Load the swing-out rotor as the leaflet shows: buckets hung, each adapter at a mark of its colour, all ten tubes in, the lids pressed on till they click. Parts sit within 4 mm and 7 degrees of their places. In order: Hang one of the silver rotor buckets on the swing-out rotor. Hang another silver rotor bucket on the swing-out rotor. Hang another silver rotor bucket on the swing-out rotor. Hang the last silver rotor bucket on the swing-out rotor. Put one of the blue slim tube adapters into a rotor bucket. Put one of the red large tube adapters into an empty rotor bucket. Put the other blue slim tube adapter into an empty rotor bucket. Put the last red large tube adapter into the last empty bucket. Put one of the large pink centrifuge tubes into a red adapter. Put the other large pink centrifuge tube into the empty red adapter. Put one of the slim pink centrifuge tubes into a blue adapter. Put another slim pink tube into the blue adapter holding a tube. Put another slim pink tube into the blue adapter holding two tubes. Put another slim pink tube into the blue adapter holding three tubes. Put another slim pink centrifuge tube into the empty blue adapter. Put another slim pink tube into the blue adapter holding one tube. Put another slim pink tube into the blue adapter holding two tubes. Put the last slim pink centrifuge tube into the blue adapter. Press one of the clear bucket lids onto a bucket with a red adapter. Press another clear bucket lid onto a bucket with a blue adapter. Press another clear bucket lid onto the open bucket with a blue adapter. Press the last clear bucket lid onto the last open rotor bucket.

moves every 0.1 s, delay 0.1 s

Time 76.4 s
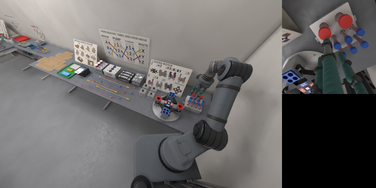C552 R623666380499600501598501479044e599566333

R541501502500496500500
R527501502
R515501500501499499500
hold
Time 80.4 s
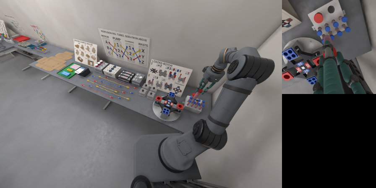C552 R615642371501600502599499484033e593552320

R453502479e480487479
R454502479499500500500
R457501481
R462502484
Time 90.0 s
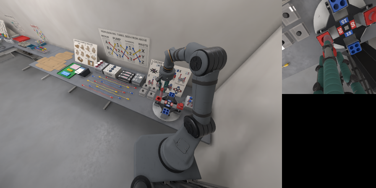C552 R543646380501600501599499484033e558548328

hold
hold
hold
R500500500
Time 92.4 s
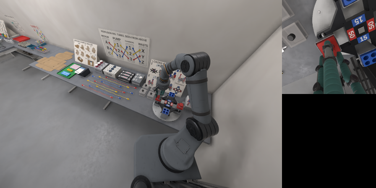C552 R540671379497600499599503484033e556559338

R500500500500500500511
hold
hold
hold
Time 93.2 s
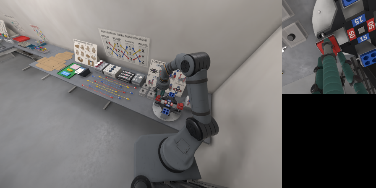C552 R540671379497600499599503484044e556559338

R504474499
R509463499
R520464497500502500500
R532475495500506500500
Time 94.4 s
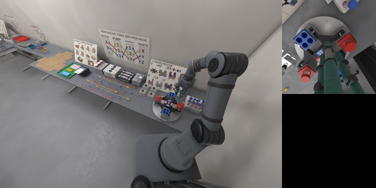C552 R583661374498600500592502460029e578552326

R549512494501508499500e527510496
R548511494501508499500
R541509494501507499500
R530507496500505499500
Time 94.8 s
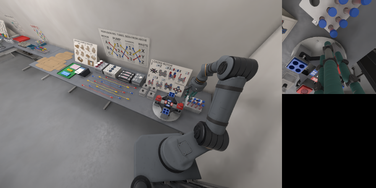C552 R604665371499600501586501449029e589556326

R517505498500503499500
R507502500
hold
hold
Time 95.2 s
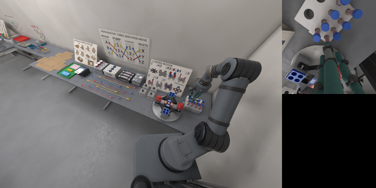C552 R611667370500600501584501445029e594558326

hold
hold
hold
R501508500
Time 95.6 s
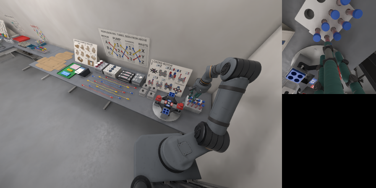C552 R611667370500600501584501445029e594558326

R503516501
R502520501
R501518501500501500485
R500512500
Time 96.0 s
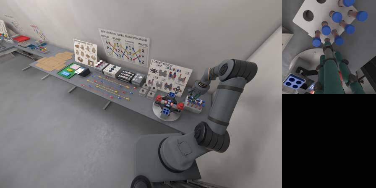C552 R611674370500600501584501445029e595561328

R500505500
hold
hold
hold
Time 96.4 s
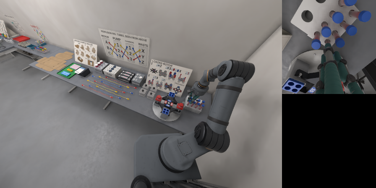C552 R612676371500600501583501445020e596563330

R500500500500500500494
hold
hold
hold
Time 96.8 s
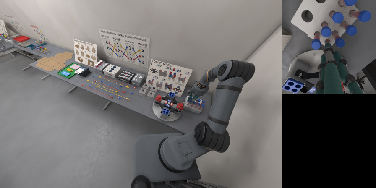C552 R612676371500600501583501445019e596563329

hold
hold
hold
R500490500
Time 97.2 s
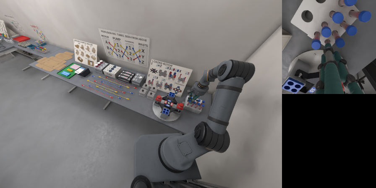C552 R612676371500600501583501445019e596563329

R500478500
R500467500
R498460500
R494458502
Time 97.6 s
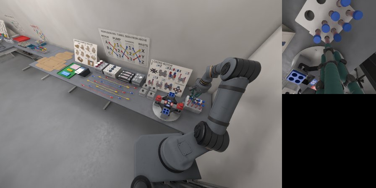C552 R611665371500600502583501445019e594558326

R488460505
R477465511
R467472516
R459482520
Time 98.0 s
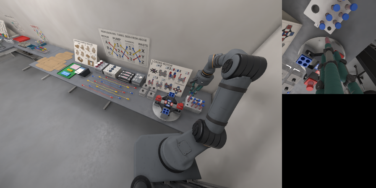C552 R604649374500600502583501445019e589552322

R454490522
R453494522e478503514
R453495522500500500500
R456496520
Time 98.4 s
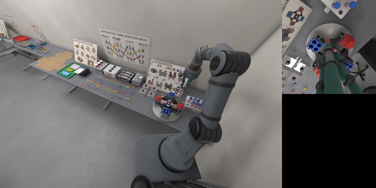C552 R585644383500600500583500445019e579551326

R461498518
R474504513
R487509507
R496507502
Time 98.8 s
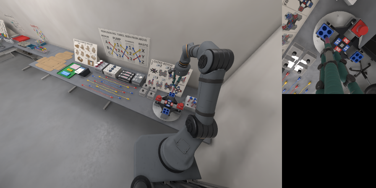C552 R571645390500600500583500445019e570553334

hold
hold
hold
hold
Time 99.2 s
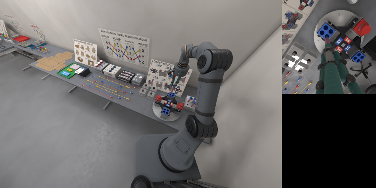C552 R570646390500600501583501445019e570553334

hold
hold
R500504500499500501500
R501509500498500502500
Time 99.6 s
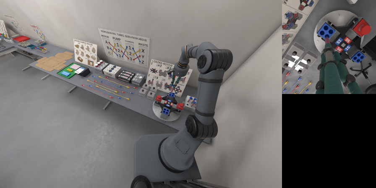C552 R570646390500600501583501445019e570553334

R501515500
R500521500
R500529500
R500535500
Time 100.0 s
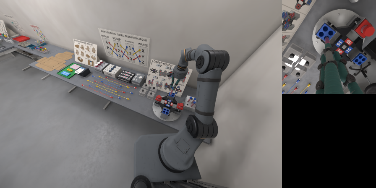C552 R570653390498600499583501445019e571555337

R500535500
R500531500
R500523500
R500516500
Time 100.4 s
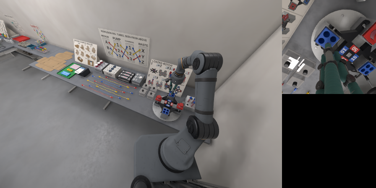C552 R570668390498600499583501445019e571561342

R500508500
hold
hold
hold
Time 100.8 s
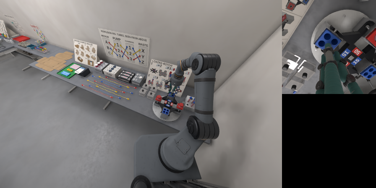C552 R570671390498600499583501445019e571563343

hold
hold
R500500500500500500510
R500500500500500500506
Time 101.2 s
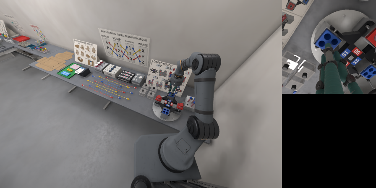C552 R570671390498600499583501445019e571562343

hold
hold
R500499500
R500492500
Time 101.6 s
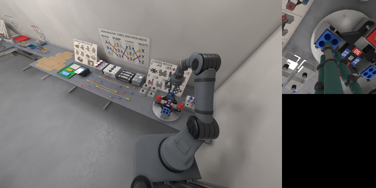C552 R570671390498600499583501445026e571563343

R501482500
R505470499
R512463497
R523470494
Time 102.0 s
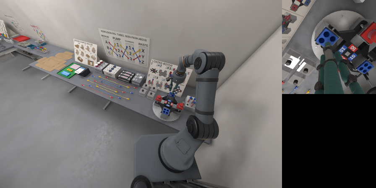C552 R572661389498600499583501445026e572559340

R534484492500500499503
R542500491e523502490
R546511490
R548516489
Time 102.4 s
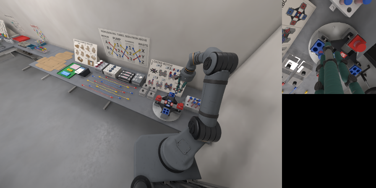C552 R587656386499600500583501445026e578556334

R546517489501500499500
R544517490
R542516489
R536512492
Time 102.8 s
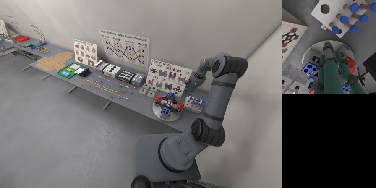C552 R607664381500600500583500445029e590560333

R524508495501500499500
R512504498
hold
R500500500
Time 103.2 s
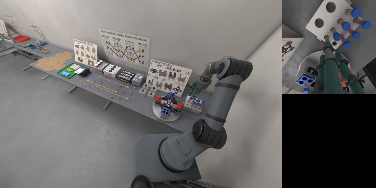C552 R616667379500600501583500445029e596563332

hold
R500501500
R500508500
R500516501
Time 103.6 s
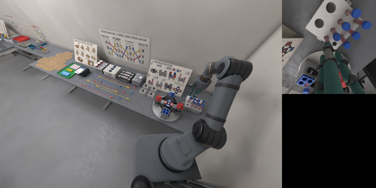C552 R616667379501600501583500445029e596563332

R501519501
R501518501500500501485
R500513500
R500506500
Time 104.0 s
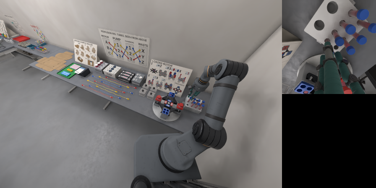C552 R616675379500600501583501445026e597566335

hold
hold
R500490500
R500477500
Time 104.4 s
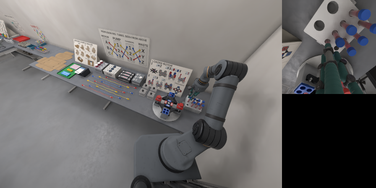C552 R616676380500600501583501445020e598567335

R500464500
R499457500
R496454502
R490456504
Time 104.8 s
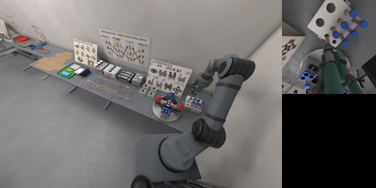C552 R616659380500600502583501445019e595561331

R478461508e484489495
R467467511e481492499
R457478515
R450487518
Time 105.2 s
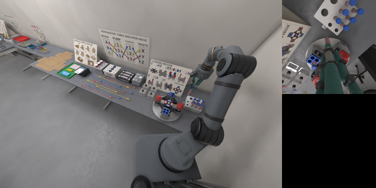C552 R605643383500600502583501445019e589555328

R448493519
R450495518
R461496514
R474497509
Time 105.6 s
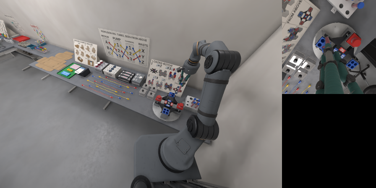C552 R583640391500600501583501445019e577553333

R487499504
R496500501
R500500500
hold
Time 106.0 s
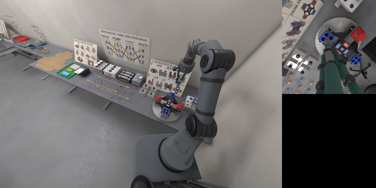C552 R578640392499600501583501445019e573553335

R500500500
R499503500499501501500
R499507499498501502500
R500515499
R500522500
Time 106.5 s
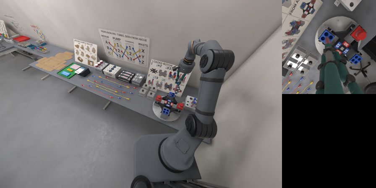C552 R578641392498600500583501444019e574554336

R500524500500500501500
R500525500
R500531500
R500537500
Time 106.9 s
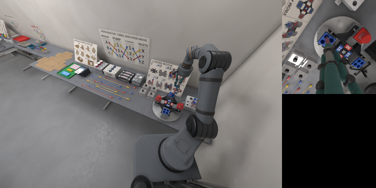C552 R578651392497600499583502444019e575557339

R500536500
R500531500
R500523500
R500516500
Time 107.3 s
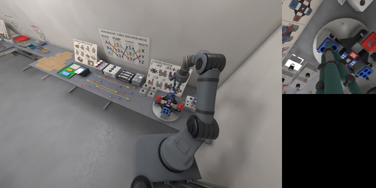C552 R578666392497600499583502444019e576563343

R501508500
R500503500
R500500500
hold
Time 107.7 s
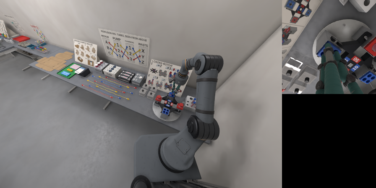C552 R578671393497600499583502444019e576565345

hold
R500499500500500500510
R500500500500500500506
R500500500
